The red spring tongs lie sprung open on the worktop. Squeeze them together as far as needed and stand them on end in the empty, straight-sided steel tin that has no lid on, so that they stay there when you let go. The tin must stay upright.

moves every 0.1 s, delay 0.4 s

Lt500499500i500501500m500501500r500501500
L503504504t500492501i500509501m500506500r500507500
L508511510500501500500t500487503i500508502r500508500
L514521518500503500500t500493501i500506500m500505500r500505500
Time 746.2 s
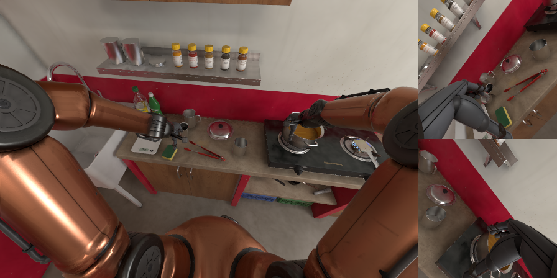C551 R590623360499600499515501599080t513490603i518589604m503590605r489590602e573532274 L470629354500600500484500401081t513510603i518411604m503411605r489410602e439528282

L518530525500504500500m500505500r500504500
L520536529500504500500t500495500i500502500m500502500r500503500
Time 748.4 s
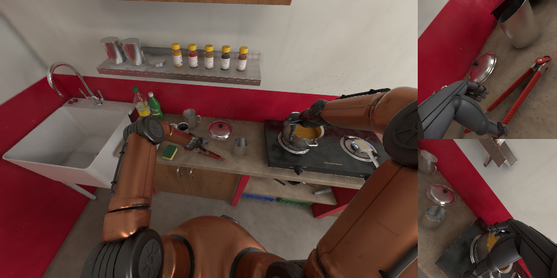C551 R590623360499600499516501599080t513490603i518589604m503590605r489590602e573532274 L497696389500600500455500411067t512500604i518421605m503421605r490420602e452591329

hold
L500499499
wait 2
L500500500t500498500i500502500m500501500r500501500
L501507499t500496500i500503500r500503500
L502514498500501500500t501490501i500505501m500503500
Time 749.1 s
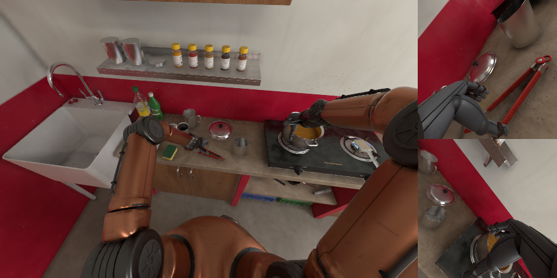C551 R590622360499600499515501599080t513490603i518589604m503590605r489590602e573532274 L497696389500600500455500411067t512500604i518421605m503421605r490420602e452591329

L502515499t501500500i500501500m500501500
L501512500t500502500
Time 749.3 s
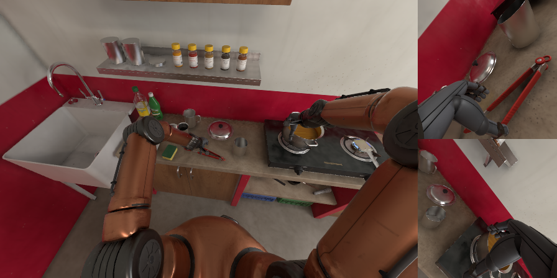C551 R590622360499600499515501599080t513490603i518589604m503590605r489590602e573532274 L497696389500600500455500411066t512500604i518421605m503421605r490420602e452591329

L501507500
L500503499i500499500
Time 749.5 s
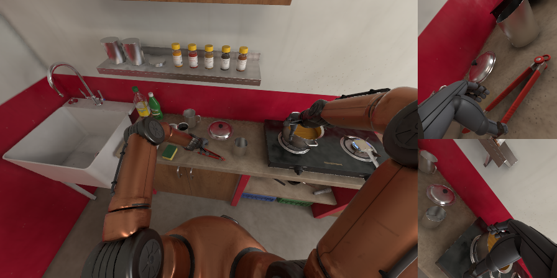C551 R590622360499600499515501599080t513490603i518589604m503590605r489590602e573532274 L497698389500600500455500411062t512497604i518423605m503422605r490422602e452592329

Lt500501500
hold
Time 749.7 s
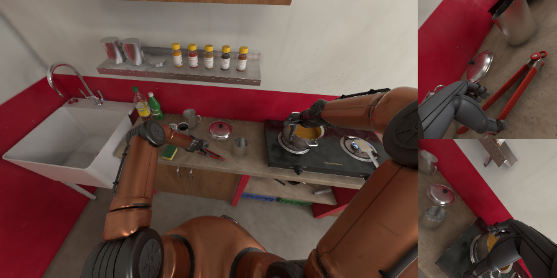C551 R590623360499600499515501599080t513490603i518589604m503590605r489590602e573532274 L497701389500600500455500411059t513495605i518425606m504423605r490423602e452595329

L500500500
hold
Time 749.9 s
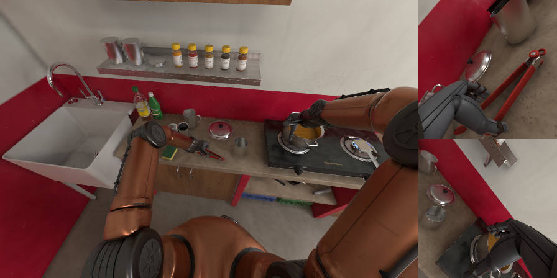C551 R590622360499600499515501599080t513490603i518589604m503590605r489590602e573532274 L497702389500600500455500411062t513497605i518424605m504423605r490423602e452597330

Lt500496500i500505500m500505500r500505500
hold
Lt500496500i500505500m500505500r500505500
Lt500496500i500505500m500505500r500505500
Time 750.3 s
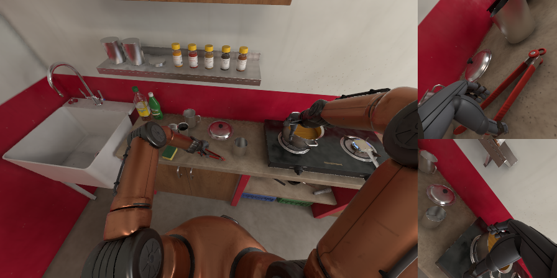C551 R590622360499600499515501599080t513490603i518589604m503590605r489590602e573532274 L497703389500600500455500411062t513498605i518423605m504423605r490423602e452597330

Lt500496500i500505500m500505500r500505500
Lt500496500i500505500m500505500r500505500
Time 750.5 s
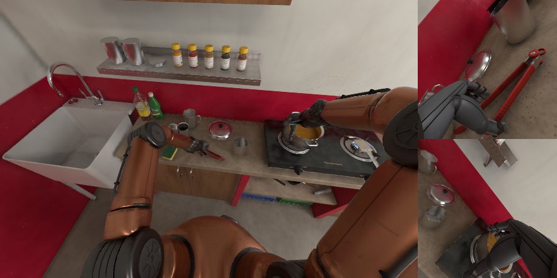C551 R590622360499600499515501599080t513490603i518589604m503590605r489590602e573532274 L497703389500600500455500411058t513496605i518426605m504425605r490425602e452598330

Lt500496500i500505500m500505500r499500500
Lt500496500i500505500m500505500r500499500
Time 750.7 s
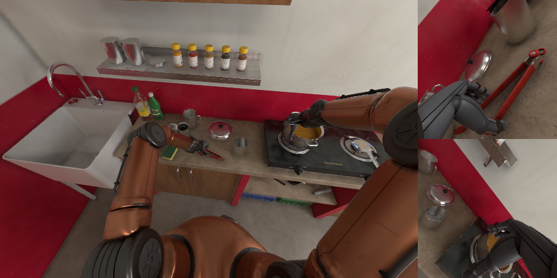C551 R590622360499600499515501599080t513490603i518589604m503590605r489590602e573532274 L497703389500600500455500411053t513494605i518429605m504428605r490428602e452598330

Lt500501500i500505500m500501500
Lt500497500i500501500r500501500
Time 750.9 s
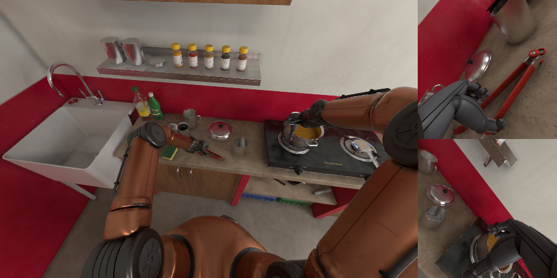C551 R590623360499600499515501599080t513490603i518589604m503590605r489590602e573532274 L497703389500600500455500411047t513492605i518432605m504431605r490431602e452598330

Lt500490499i500504499m500502499
Lt501483498i500507499m500504499r500502500
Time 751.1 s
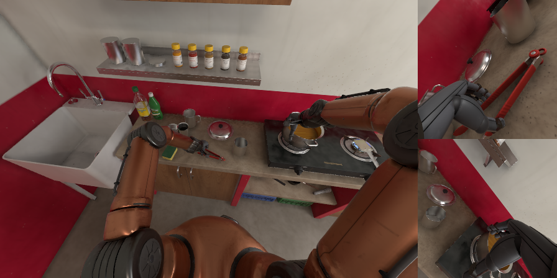C551 R590623360499600499515501599080t513490603i518589604m503590605r489590602e573532274 L497703389500600500455500411043t513490605i518435605m504434605r489431602e452598330

Lt501482497i500509498m500505499r500503500
Lt501485497i500511498m500508499
Lt501489498i499512498m500509499r500503500
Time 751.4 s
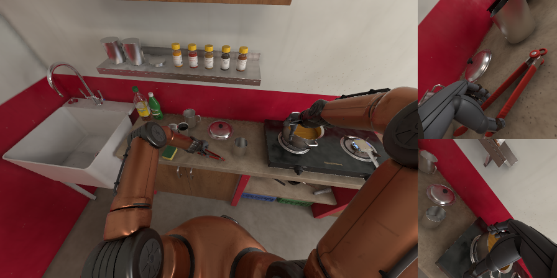C551 R590623360499600499515501599080t513490603i518589604m503590605r489590602e573532274 L497703389500600500455500411043t513491605i518436606m504434606r489431602e452598330

Lt501491498i499511498m500508499
Lt501491498i499510498m500506499r500503500
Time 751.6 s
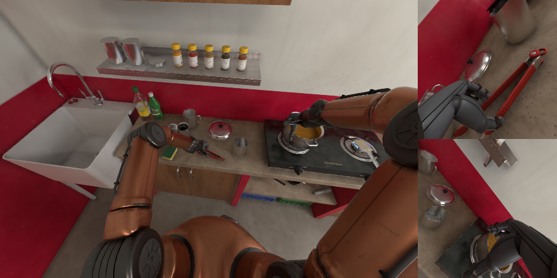C551 R590622360499600499515501599080t513490603i518589604m503590605r489590602e573532274 L497703388500600500455500411037t513485604i518437605m504435605r489432602e452598330

Lt502487497i500510498m500505499r500503500
Lt502482494i500511497m500505499r500504499
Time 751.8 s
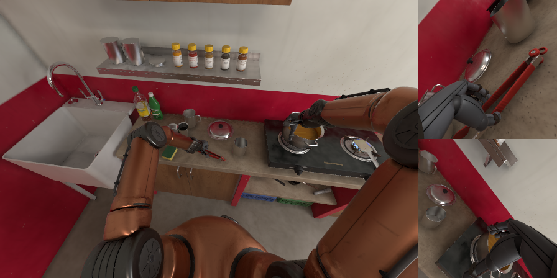C551 R590623360499600499515501599080t513490603i518589604m503590605r489590602e573532274 L497703388500600500455500411026t513478603i518441605m504439605r489434602e452598329

Lt502483494i500511496m500504499r500504499
Lt501491497i500509497m500504499
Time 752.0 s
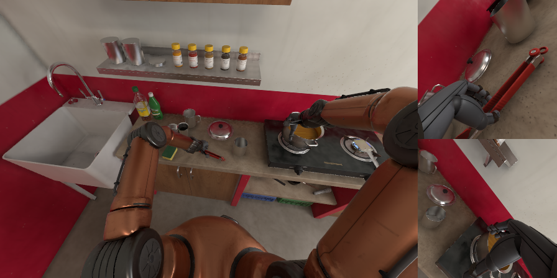C551 R590622360499600499515501599080t513490603i518589604m503590605r489590602e573532274 L497703388500600500455500411019t513476603i517445604m504444604r489435602e452598330

Lt501493498m500505499
Li499510497
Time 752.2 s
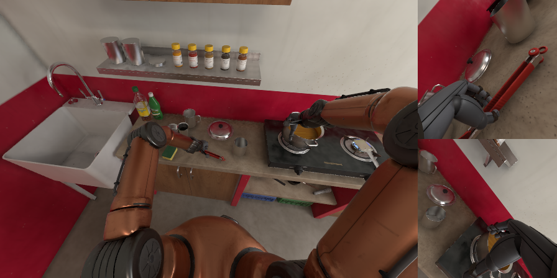C551 R590623360499600499515501599080t513490603i518589604m503590605r489590602e573532274 L497703388500600500455500411014t513474603i517448604m504447604r489437602e452598330

Lt502490497r500501500
L500498500m500504499
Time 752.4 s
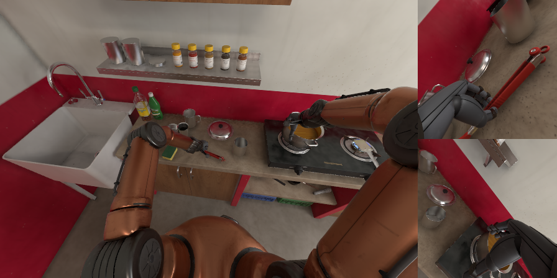C551 R590622360499600499515501599080t513490603i518589604m503590605r489590602e573532274 L497703388500600500455500411007t513469602i518450604m504448604r489440601e452598330

L500493499
L500485499499500499500t502488496i500509497r500501500
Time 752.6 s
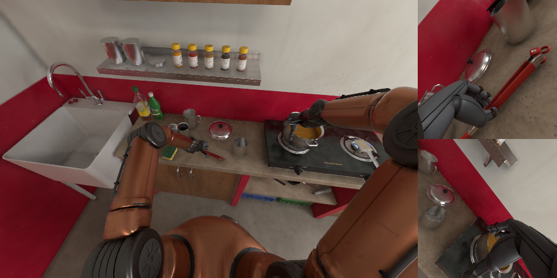C551 R590623360499600499515501599080t513490603i518589604m503590605r489590602e573532274 L497703388500600500455500411008t513470602i518450604m504449604r489441601e452598330

L500475500499499496500
L500465500498499493500t502486495i500510496
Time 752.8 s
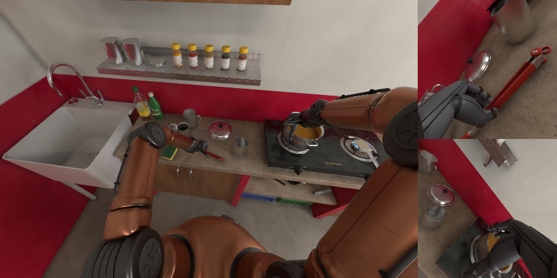C551 R590623360499600499515501599080t513490603i518589604m503590605r489590602e573532274 L497703388500600500455500411007t512471603i517451604m503450604r489441601e452598330

L501456500497498490500t502484494i499512496m500505498r500501500
L504450500496497486500t502481493i499513495m500506498r500502500
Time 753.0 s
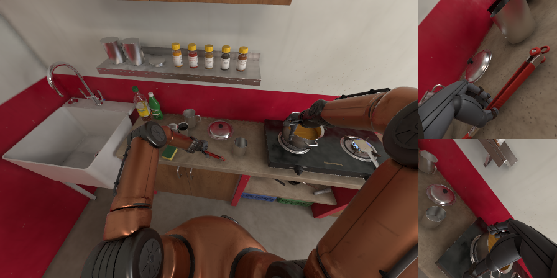C551 R590623360499600499515501599080t513490603i518589604m503590605r489590602e573532274 L497702388500600500455500411007t513471603i517451604m503451604r489442601e452597329

L508450500495496484500t503480492i499514495
L511452501495496483500t503479491i500515493m501507497r500502500
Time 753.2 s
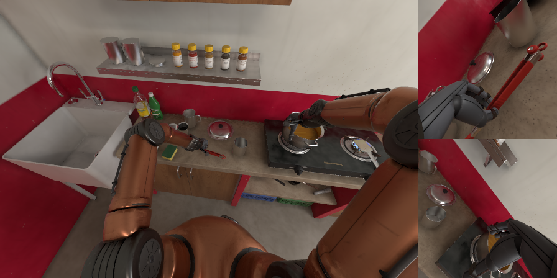C551 R590623360499600499515501599080t513490603i518589604m503590605r489590602e573532274 L498697388502600500455501411007t513471603i518451604m503451604r489442601e451592329

L516455501495496482500i500516493m501508497
L519460501495496482500
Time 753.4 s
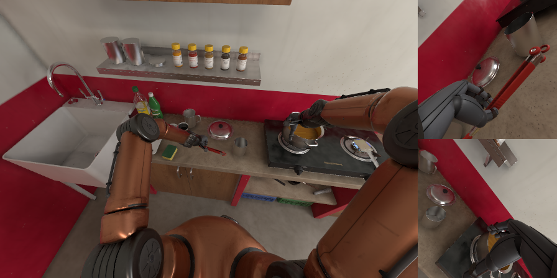C551 R590623360499600499515501599080t513490603i518589604m503590605r489590602e573532274 L498688388509600497456502410007t513470603i518452604m503451604r489442601e448586328

L523465501495496482500i497515494r500502500
L525470501495496482500
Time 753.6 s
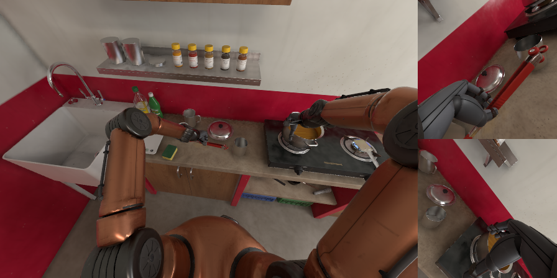C551 R590622360499600499515501599080t513490603i518589604m503590605r489590602e573532274 L500677388521598494459503409006t513470603i517451605m503451605r489444601e444579326

L527475502496496483500
L529480502496496483500
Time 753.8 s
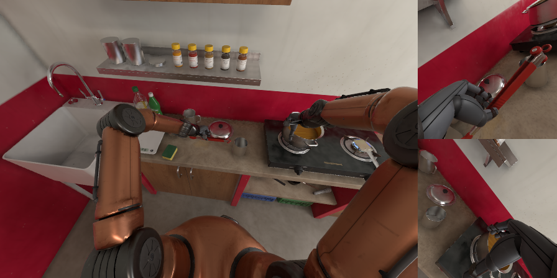C551 R590623360499600499515501599080t513490603i518589604m503590605r489590602e573532274 L503667389534594491463505407006t513470603i520452605m504451605r489445601e442575324

L531485501495496482500t504478491i499515493r500502500
L531487501495496482500
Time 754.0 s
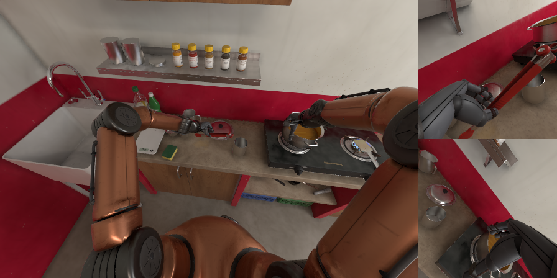C551 R590622360499600499515501599080t513490603i518589604m503590605r489590602e573532274 L509659389546588489466506406006t512470603i520453605m504450605r489445601e440574323

L531487501495496482500
L530488501496496482500
